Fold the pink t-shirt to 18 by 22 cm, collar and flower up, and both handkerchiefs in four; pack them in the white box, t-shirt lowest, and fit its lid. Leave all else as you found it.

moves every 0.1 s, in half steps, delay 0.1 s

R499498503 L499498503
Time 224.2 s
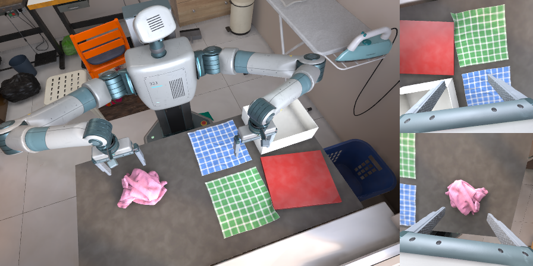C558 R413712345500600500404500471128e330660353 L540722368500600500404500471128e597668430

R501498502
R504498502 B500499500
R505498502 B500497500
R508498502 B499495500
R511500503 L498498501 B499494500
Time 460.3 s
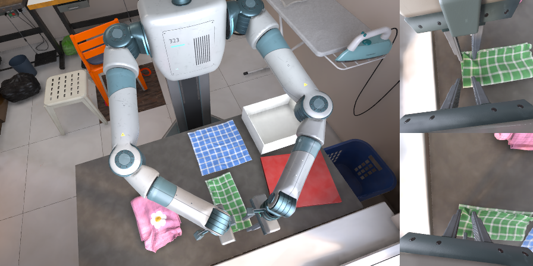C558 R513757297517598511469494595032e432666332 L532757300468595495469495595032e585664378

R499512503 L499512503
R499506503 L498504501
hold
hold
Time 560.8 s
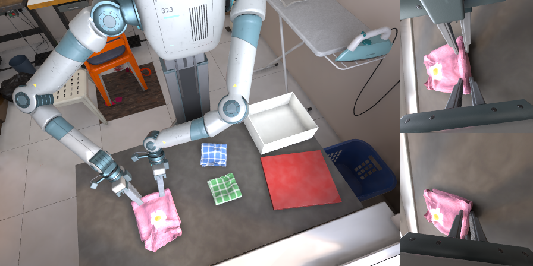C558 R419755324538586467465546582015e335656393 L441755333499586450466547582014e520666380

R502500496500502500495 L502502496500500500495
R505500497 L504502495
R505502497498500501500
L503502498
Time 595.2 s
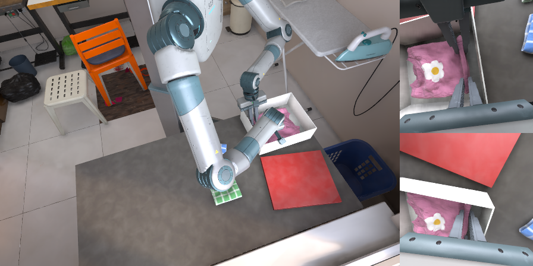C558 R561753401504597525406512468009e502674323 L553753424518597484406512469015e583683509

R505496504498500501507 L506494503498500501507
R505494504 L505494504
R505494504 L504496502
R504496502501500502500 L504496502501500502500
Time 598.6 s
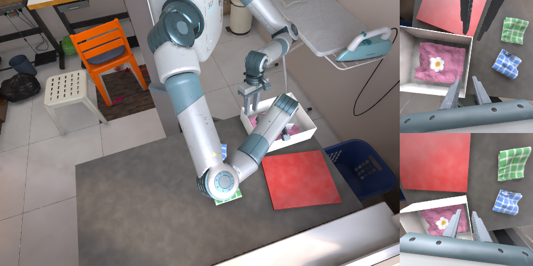C558 R554722382492598516400491503033e501658310 L542723417500599485421490439036e585679497

R470502439489536513500 L454502484499466519500e476520486
R469502437489536513500 L455502482501466518504e470526487
R469504437489536513500 L455506482501466518500e461532492
R469504437491536512503 L455508482500468516500
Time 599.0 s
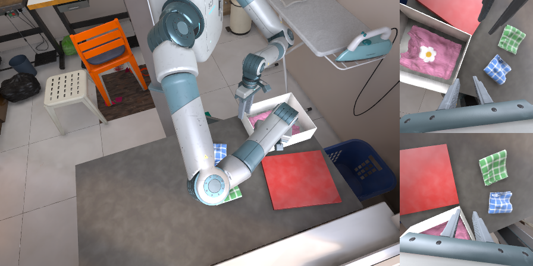C558 R549723370487598512405484526037e494654306 L534724414492598484438482424040e580684494

R469504437491536512500 L457512481495472512500
R466506439491536512500 L456516479491476508500
R463512443495534512500 L457522476489478504500
R460520445502534512500 L458524475489478504500
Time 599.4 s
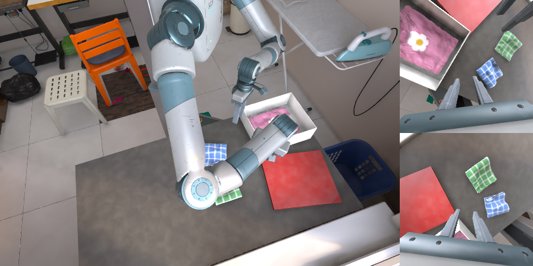C558 R543725359482598511414479547040e486650303 L527727410489597479452476416040e572690494

R457524448508534509500 L458526475489478504500
R455528449509534508500 L460526474489480504500
R454528450508534507500 L457526474488480502500
R452530451509534508500 L457526474488480502500
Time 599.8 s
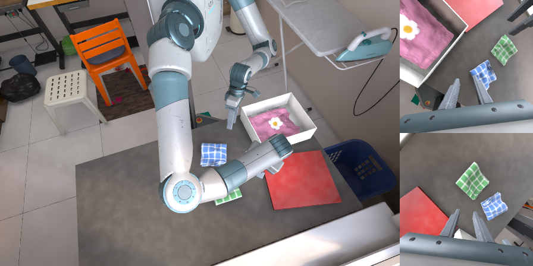C558 R535730349480596520427471563040e475646300 L519732405490595471464469412040e563696495

R452530451509536508500 L458526475488480502500e452526504
R452528451511536507500 L458526475489480504500e454524503
R454528450510534506500 L458526475489478504500
R452530451508534507500 L458526475489478504500
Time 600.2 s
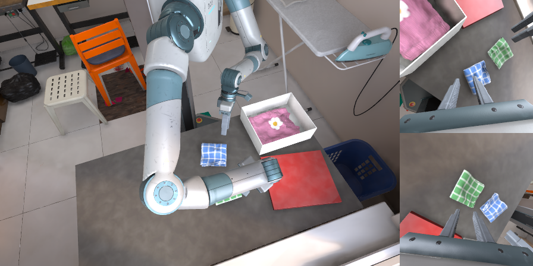C558 R527736340480593531444463575040e464641298 L512737400492593463477463410040e554701496

R452530451509534508500 L458526475488478502500
R452528451509534508503 L458524475488480502500
R454528450509534508500 L457526474488480502500
R457528453508532507500 L461524476490482503500
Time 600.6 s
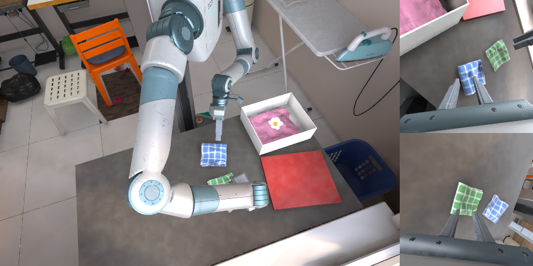C558 R519741331483590541463456582043e457637297 L505742395496590456489456411040e543705498

R471518468505522504500 L473516485492486502500e466510501
R485508486 L487506494
hold
R499498503
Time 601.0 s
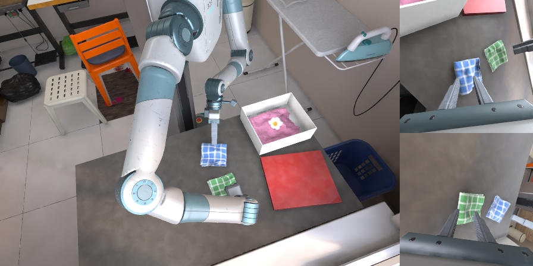C558 R515744326486588544472453584043e455636297 L501744392498588453495453412040e539706498

R499498503500500500500
hold
hold
hold
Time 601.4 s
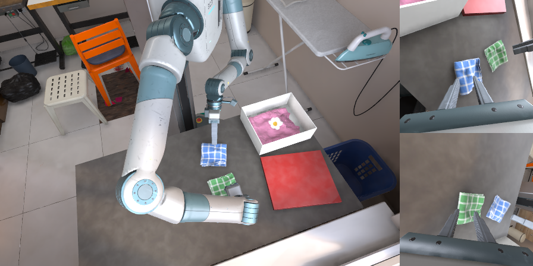C558 R515744326486588545472453584043e455636297 L501744392498588453495453412040e539706498

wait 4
R498498504
hold
hold
R499498503
hold
hold
R499508503 L499510503
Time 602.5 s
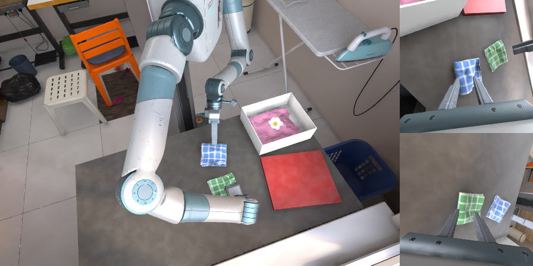C558 R515744327486588545472453584043e455636297 L501744392498588453495453412040e539706498

R500518504500500500497 L498520504
R500526504500500500497 L498528504
R502528503 L498528504
R499528503 L498530504
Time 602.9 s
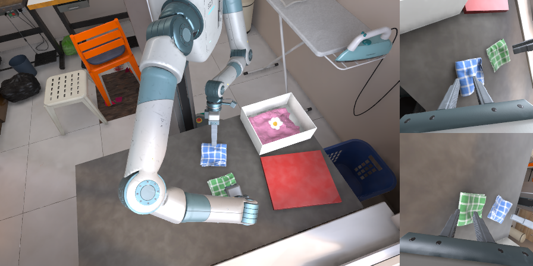C558 R515748327486588545472453584040e456639298 L501748393498588453495453412040e538707500

R500528504 L498528504
R500528504 L497528502500500500500
R500528504 L497526502e500500500
L497518502
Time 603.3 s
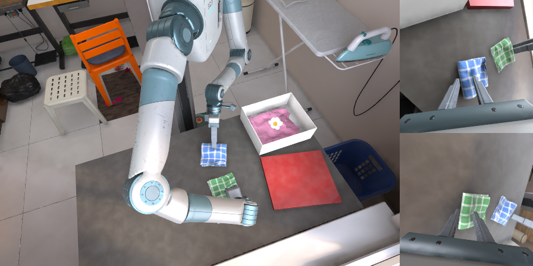C558 R515754327486588545473453584040e457643299 L501754393497588453495453412040e537707501

R499508503500500500494 L499508503500500500494
R499500503 L500502500
R500500504498500501494 L499500498500500500495
R498500505 L498500497
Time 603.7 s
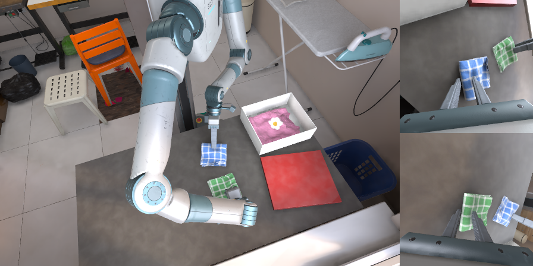C558 R515755328485588545473453584029e458644300 L501755393497588453495453412029e537707501

R498500505500500500495 L498500497500500500495
R497500506 L499502498
R497502506500500500495 L499502498500500500495
L499502498
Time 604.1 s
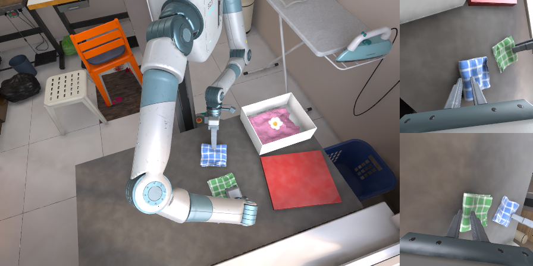C558 R515756328485588545473453584019e458644300 L501756392497588453495453412019e537707500

R497502506500500500494 L498502497500500500494
R497500506 L501502497
R498500508500500500496 L501502497500500500496
R499500507 L499502498
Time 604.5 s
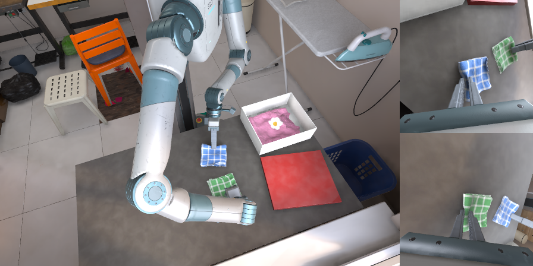C558 R515756329485588545473453584011e458644300 L501756391497589454495454412008e537707499

R498502505500500500495 L498502497499500498497
R497502506
R497502506 L499502498
L499500498
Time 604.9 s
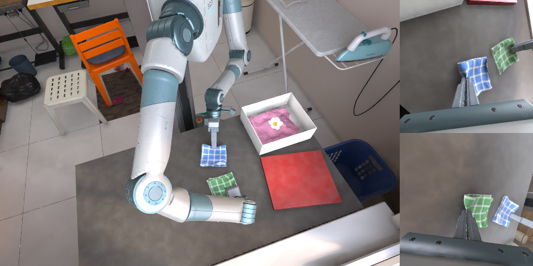C558 R515757330485588545473453584004e458645300 L500757390498588453495453412004e536707499

hold
L498498501498500501496
hold
hold
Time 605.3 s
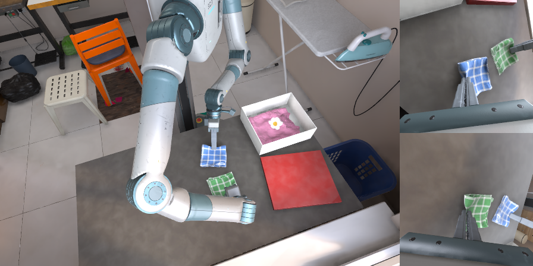C558 R515757330485588545473453584004e458645300 L500757390498588453495453412002e536707499

L499498503500500500500
hold
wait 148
R500482504 L498496501504500502510
R500466504503500501500 L497492502508502502511
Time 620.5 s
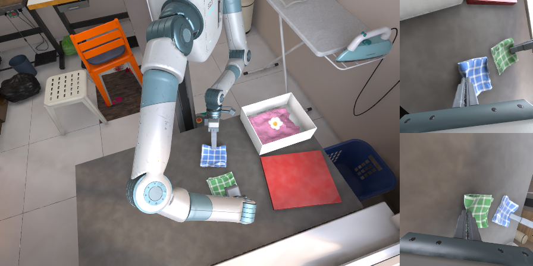C558 R515757330485588545473453584004e458645300 L500757390498588453495453412002e536707499

R501452506504500500495 L495488503511502503500
R501448506505500502500 L493488504511502503507
R503444510505500502500 L494488506511502503500
R506442510505500502500 L496488505513502502507
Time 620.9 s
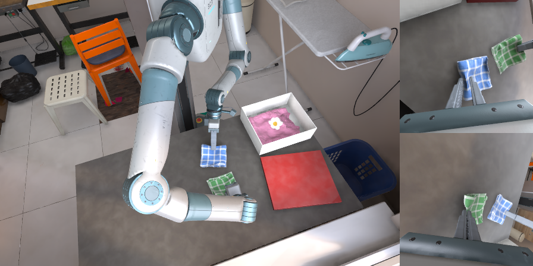C558 R515750331485587547473451583003e456641299 L500756390495591458495458409020e536707496

R505440513505500502500 L498488504516502505500
R506438515506500503500 L498488504519502505508e508488457
R506438515506500503500 L498488505522502506500
R506440515 L498488504520502507500
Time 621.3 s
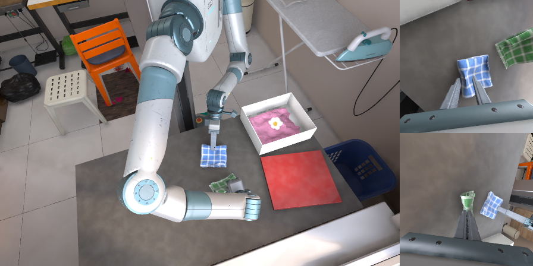C558 R516740332484585549474448581003e455636297 L499754391493594467495467406035e537706490

R504458511 L500492504515502506500e525484458
R502478508503500501500 L499496503e547478464
R500492504 Le560472468
Le561470470
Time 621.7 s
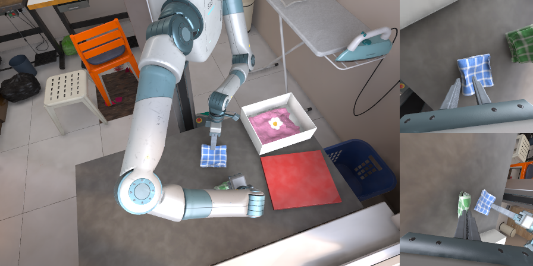C558 R517732334483584551474446580003e455633296 L499752391489597476495476403035e541703483

L499498503500500500508e558468469
R501486506 L498496504505500502500e545470465
R509468516503500501500 L498492504512502505500
R519454526505500502500 L498492504519502505500
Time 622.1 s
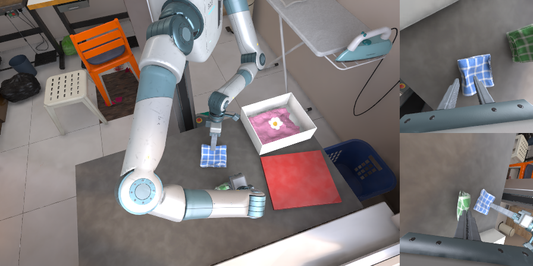C558 R517732334483584552474445580003e455633296 L499752391490597477495476403043e551697478

R526450534 L502494503523502503500
R534450540505500502500 L499502503519500501500
R541452544505500502500 L499512503
R544456549506500503500 L499518503
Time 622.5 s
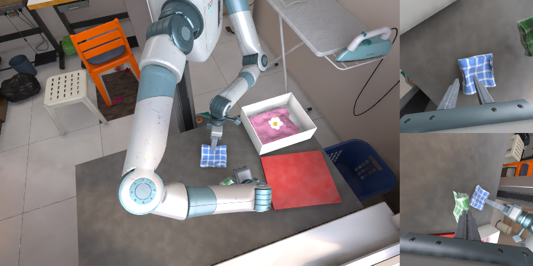C558 R521724339482582554475443578003e457632296 L499752391487599489494488401043e551695471

R547458551505500502500 L499520503
R547460551505500502500 L499522503
R547458551505500502500 L498522501
R546458550507500501500 L498518501
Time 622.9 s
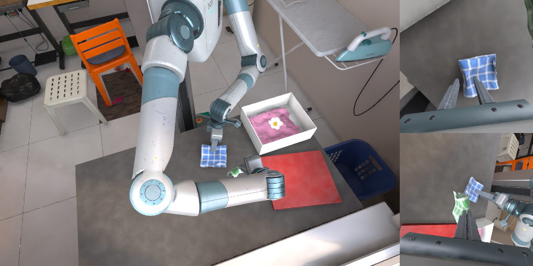C558 R531716349481580557475440576003e465637297 L499756391487599491495490401043e549696472

R547460551507500501500 L498510501500500500495
R548462553505500502500
R550466557506500503500 L498498501500500500495
R552472560505500502500 L500498500
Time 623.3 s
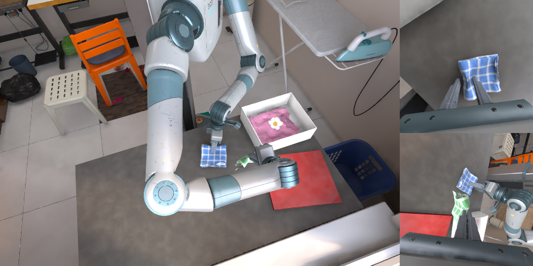C558 R539710356481578560476437574003e471641298 L499758391487599491495490401038e549696472

R554480563505500502500 L500498500499500498495
R555486568504500500500 L499498498
R558492570504500500500 L499498498500500500495
R559494572504500500500
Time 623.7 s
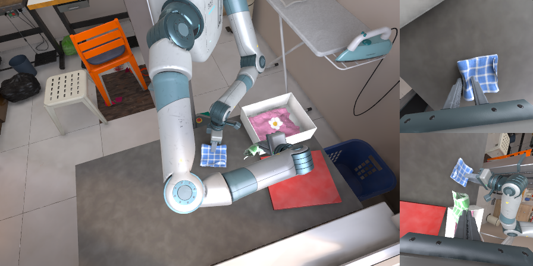C558 R550706369479576562476435572003e485648302 L499758391488599491495490401023e548696471

R560496574 L500500500500500500495
R560496574503500501500 L500500500e509492492
R559498575503500501500 L499500498500500500495e516488488
R559498575504500500500 Le516488488
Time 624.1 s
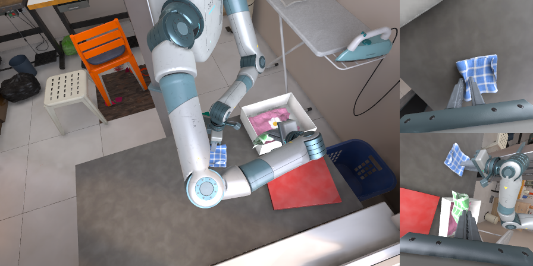C558 R561705382479574564477433570003e498655308 L499758390488599491495490401013e550695470

R560498574505500502500 L499500498498500501496
R560498574
R559498575503502501500 L497500499
R557500576503502501500 L497498499500500500497
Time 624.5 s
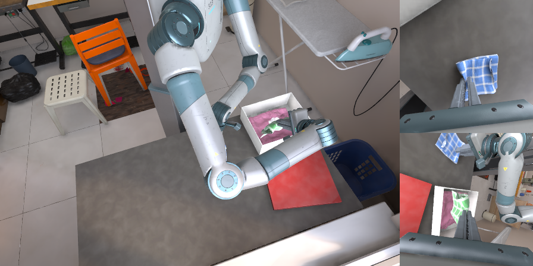C558 R572705395478572566477431568003e511660316 L499758390487599490495489401008e551694469

R556500574504500500500
R552504572504500500500
R548506572504500500500 L500500500
R543508572504502500500
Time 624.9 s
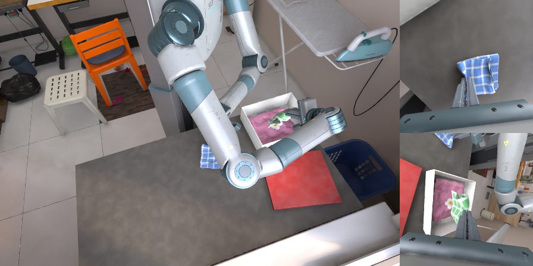C558 R581706406477570567477429567003e520662323 L499758389487599490495490401004e550694469

R540508571505500502500
R538510571505500502500
R536512572505500502500
R528510558
